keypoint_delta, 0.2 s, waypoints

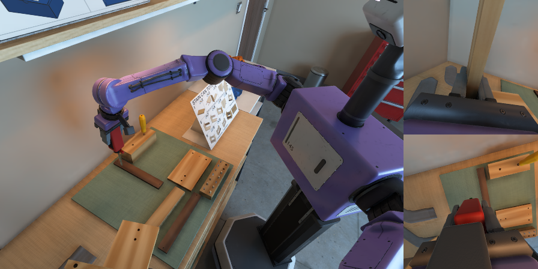R -265 550 526, -22 97 14, 52 -1 85, 46. L -159 657 112, -99 0 15, 15 0 99, 20. Base. Camera 874, 6 70 71, 100 -9 0

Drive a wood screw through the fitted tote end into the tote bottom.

R501498504505500508494501491 L500498504497499481503499518 B496500450
